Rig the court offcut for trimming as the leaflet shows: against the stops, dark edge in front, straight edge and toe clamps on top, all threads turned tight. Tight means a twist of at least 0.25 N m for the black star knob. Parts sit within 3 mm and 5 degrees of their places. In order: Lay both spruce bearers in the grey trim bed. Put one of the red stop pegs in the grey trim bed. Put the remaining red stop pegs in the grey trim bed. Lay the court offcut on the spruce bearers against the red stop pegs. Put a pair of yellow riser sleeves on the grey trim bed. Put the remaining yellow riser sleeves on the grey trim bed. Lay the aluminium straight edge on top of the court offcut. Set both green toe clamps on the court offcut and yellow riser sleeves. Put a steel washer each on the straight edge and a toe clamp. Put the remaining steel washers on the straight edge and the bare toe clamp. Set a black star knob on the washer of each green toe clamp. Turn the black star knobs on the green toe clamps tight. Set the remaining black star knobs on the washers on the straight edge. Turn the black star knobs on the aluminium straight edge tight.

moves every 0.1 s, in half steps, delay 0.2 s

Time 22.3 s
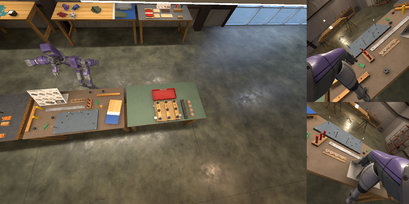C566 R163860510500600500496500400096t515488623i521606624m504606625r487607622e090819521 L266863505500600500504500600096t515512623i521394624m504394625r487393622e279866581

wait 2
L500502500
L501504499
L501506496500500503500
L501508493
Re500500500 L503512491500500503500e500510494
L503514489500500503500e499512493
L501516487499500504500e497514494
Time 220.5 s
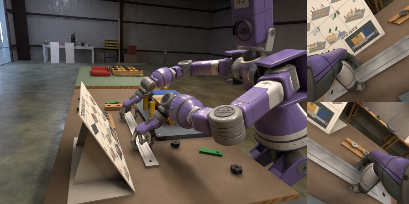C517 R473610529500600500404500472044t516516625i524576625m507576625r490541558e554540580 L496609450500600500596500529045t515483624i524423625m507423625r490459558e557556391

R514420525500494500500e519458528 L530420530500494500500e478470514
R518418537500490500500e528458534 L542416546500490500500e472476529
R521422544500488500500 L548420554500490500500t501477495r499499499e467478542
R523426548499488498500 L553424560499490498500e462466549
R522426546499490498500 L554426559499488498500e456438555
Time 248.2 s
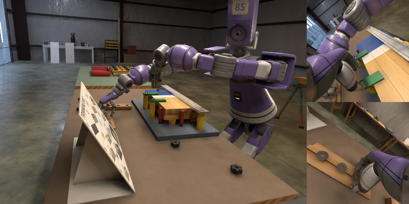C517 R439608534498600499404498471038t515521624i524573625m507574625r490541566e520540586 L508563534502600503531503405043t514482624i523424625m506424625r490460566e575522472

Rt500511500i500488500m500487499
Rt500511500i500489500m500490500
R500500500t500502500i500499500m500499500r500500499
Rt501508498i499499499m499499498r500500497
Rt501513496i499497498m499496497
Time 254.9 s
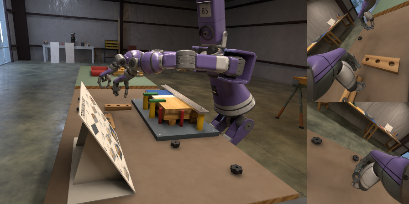C517 R417585616498600500400498496021t515528624i523565625m506564625r490543556e509529651 L455583552499600502593502464043t515482624i523424625m506424625r490460566e540522502

L460538397498436501500
L467540410499442498500
L478542437499460498500
L489538468498478501500
L497524492498492501500
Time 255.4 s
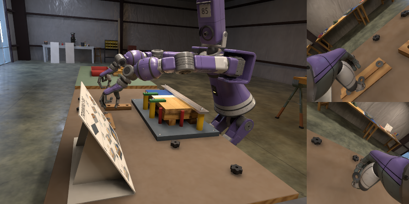C517 R417585616498600500400498496021t515528624i523565625m506564625r490543556e509529652 L445593525498600500598502519043t515482624i523424625m506424625r490460566e538526505

hold
hold
hold
L500520503
L498540504
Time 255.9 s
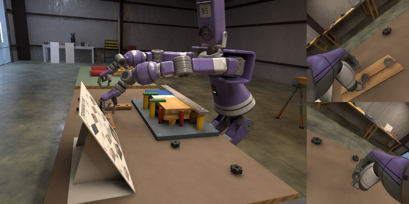C517 R417585616498600500400498496021t515528624i523565625m506564625r490543556e509529651 L443598521498600500596502529043t515482624i523424625m506424625r490460566e537530508

L498550504t501495500i500502500m500502500
L498542501t500499500
L500524500t501495500i500503500m500503500
Lt500501500i501500500m500501500
L500502500t500498500i500502500m500502500
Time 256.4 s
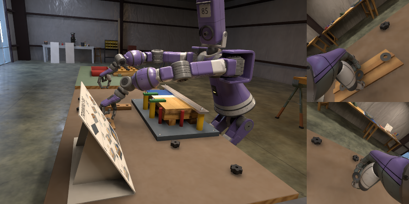C517 R417585616498600500400498496021t515528624i523565625m506564625r490543556e509529651 L443608521499600500596502528039t515480624i523426625m506426625r490460566e537536510

Lt500494500i500508500m500507500
Lt500489500i500512500m500512500
Lt500491500i500508500m500508500
Lt501495499i500502499m500502499
Lt501491497i499503498m500503498r500500497
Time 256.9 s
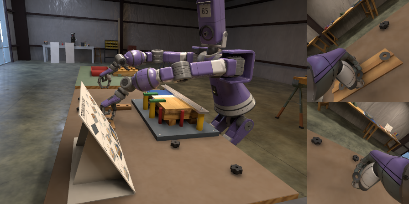C517 R417585616498600500400498496021t515528624i523565625m506564625r490543556e509529651 L443608522498600500596502528024t515474625i524435626m506434626r490460566e537537511

Lt501486496i499505498m500505497
Lr500500497
Li499507499m500506498r500500497
Li499507498
Lr500500497
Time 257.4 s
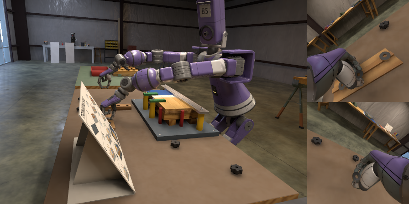C517 R417585616498600500400498496021t515528624i523565625m506564625r490543556e509529651 L443608522498600500596502528022t515472624i524434625m506435625r490459563e537537511

Lr500499497
hold
R503500498500496500500 L500498500t501487497r500499497
R518496484500480500500 L502478499e498476494
R533492468500462500500 L506456501
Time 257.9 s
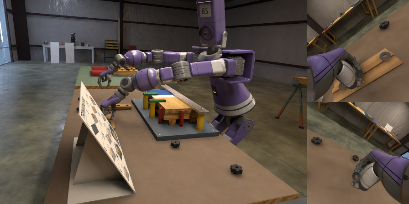C517 R417585616498600500400498495021t515528624i523565625m506564625r490543556e509529651 L443608522498600500596502528022t515472624i524435625m506435625r490459558e537537511

R549486456500446500500 L529434506r500499499
R558488451500436500500 L557428510
R566486451499432498500 L581428512t501489497i499506499m500505498
R571486454499432498500 L599436516t501487496i499507498
R576486458499434498500e512500526 L607442520500500497500e550424437
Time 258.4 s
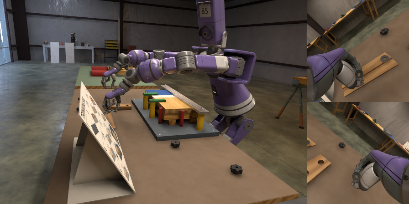C517 R428583606498600500411498455021t515528624i523565625m506564625r490543556e512529659 L451594523498600499596503529022t515472624i524435625m506435625r490457556e540524502

R581488462500434500500 L607444520i499507498e550434450
R586486468500434500500 L609444518t501488497e552440456
R589486476500434497500t500513496 L609442518e554446459
R593488480500432497500 L609442518e554452465
R598486487499432498500 L607444520e554454469
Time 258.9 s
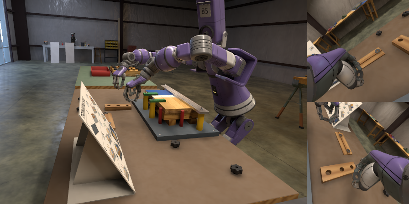C517 R449579596498600499452498412021t515528624i523565625m506564625r490543556e516530666 L478579528498600499596503529022t515472624i524435625m506435625r490457556e553506486

R598486494499432498500 L600452517
R600488503500432497500 L589462516e541482474
R599486508500432497500 L558490511e519510478
R595486514500434497500 L525514504e500524487
R592488523502432496500 L507518502t501490498i499506499e495516496
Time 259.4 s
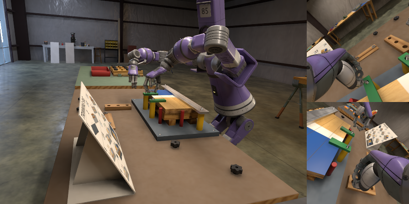C517 R475576594499600498511498401021t514528624i523565625m506564625r490543556e519531671 L504567532498600499596503529022t515472624i524435625m506435625r490457556e566496478

R593488530500432497500 Lt501492498i499505499m500503499
R590486537500432497500
R586486541502434499500
R579486546502434499500e512492513
R574488552503434498500e512490513
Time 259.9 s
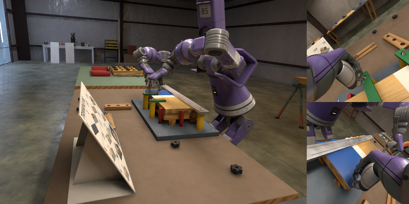C517 R499572602500600498566499425021t514528624i523565625m506564625r490543556e523531676 L505569533499600499596501529022t515472624i524435625m506435625r490457556e566499477

R569488556502432496500t502513496e511494512
R563488560502432499500e511496512
R554484562502432499500e512494513 L500500500
R548486564502434499500
R544488565502432499500
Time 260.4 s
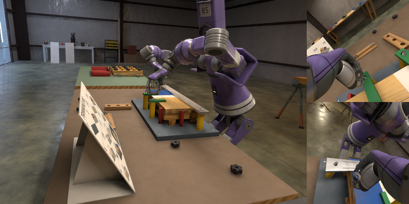C517 R517569616500600499597499475021t514528624i523565625m506564625r490543556e526529680 L505570533499600499596501528022t515472624i523435625m506435625r490457556e566499477

R540492563502436499500e518490517
R525506544503454498500e512492513
R515520526503474498500
R506518511502488499500
hold
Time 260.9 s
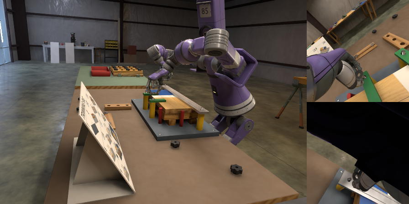C517 R526568630501600500597499526021t514528624i523565625m506564625r490543556e531528685 L506570533499600499596501529022t515472624i523435625m506435625r490457556e566500477

hold
hold
R499510496515500504500 L497510502485500496500
R501520492529500508500e467494470 L493520508472500493500
R503524488536500511500e459488458 L491524512467500490500
R504522489533500510500e463490460 L493522510470500490500
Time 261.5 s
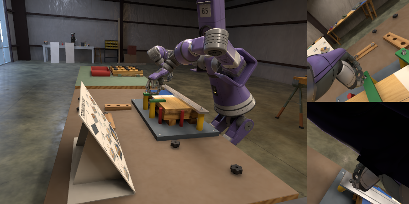C517 R527570630501600504596498529021t514528624i523565625m506564625r490543556e530529684 L505570532500600496596502529022t515472624i523435625m506435625r490457556e564499478

R502518493519500506500e476494471 L496518505481500494500
R500514497507500502500e490494487 L498516501
R500508500e500494500 L500508500
Re501494502 L500504500
R500502503 L502504499
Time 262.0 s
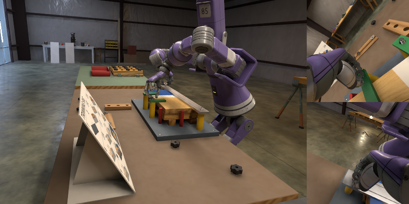C517 R527575629494596526596498529021t514528624i523565625m506564625r490543556e523526676 L504576533506597476596501528022t515472624i523435625m506435625r490457556e554498489

Re502488503 L500500497
R498500504 L501498494
R499500506e505488506 L502500493
R499502506493500498500e510494510 L501502494507500502500
R498502504484500495500 L502502496515500504500
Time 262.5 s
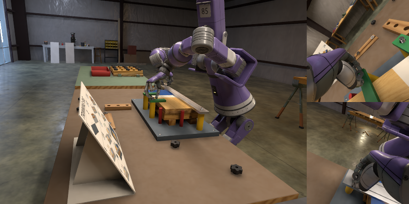C517 R527576630494597525596499529021t514528624i523565625m506564625r490543556e523524676 L504576533506597476596501528022t515472624i523435625m506435625r490457556e555498489

R498504504477500492500 L502504496522500506500
R499504506475500494500t503513497m500493497 L502504496526500508500t500490497m499504499
R498502504475500494500 L502502496526500508500t500489497
R500500503478500494500 L500502497522500506500
R500500503486500495500 L499502498512500503500
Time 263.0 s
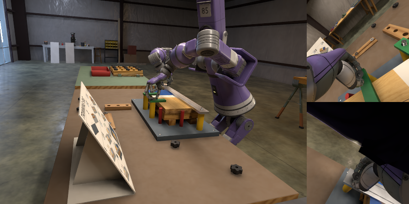C517 R526577630498599511596498529021t514528624i523565625m506564625r490543556e528525682 L504577532502599490596501528022t515472624i523435625m506435625r490457556e560501481

hold
L500500500
hold
Rt500510498i500495499m500496499 Lt501492499i500505499m500503499
Rt500503499i500498499m500499499 Lt500497500i500502500m500501500
Rt500499500i500501500m500501500 Lt500501500i500499500m500499500
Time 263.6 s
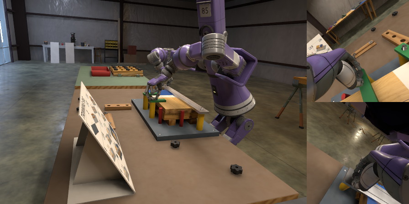C517 R527577630502600500596498529022t515528624i523565625m506564625r490543556e531525685 L504577532499600500596501528022t514472624i523435625m505435625r490457556e564504477

Rt500499500i499501500m500501500 Li499499500m500499500
Rt500499500i500502500m500502500 Lt500502500i500498500m500498500
Rt500498500i500503500m500502500 Lt500502500i500497500m500497500
Rt500494500i500506500m500507500r500499502 Lt500506500i500494500m500494500r500501502
Ri500506500r500499505 Lt501507500r500501505
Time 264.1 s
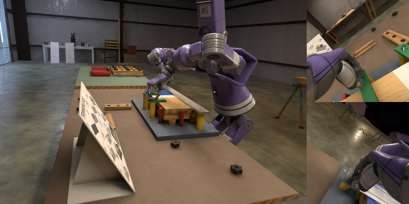C517 R527577630502600501596498529025t515526624i523567625m506566625r490543556e531525685 L504577532499600500596501529026t514474624i523433626m506433625r490457556e564504477

Rt500496500r500497506 Lt501507500r500502506
Rt500499500m500502500r500498506 Lt501505500m501498500r500502506
Rr500499505 Lt500502500r500501505
Rr500500504 Lt500499500
Lr500500502
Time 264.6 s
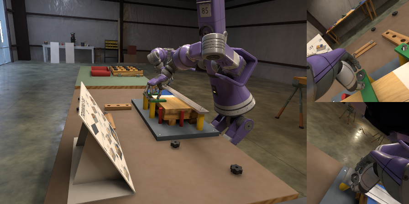C517 R527577630502600501596498529038t515520624i523573625m506573625r490540562e531525685 L504577532499600500596501529039t515481624i523427626m506427625r490460562e564504477

hold
hold
Lt500499501
R499490496500502500500 L499488498
R498470491500504500500 L496464498e513476500
R493460470500518500500m500501500 L473452488501500502500i500499500e514474502
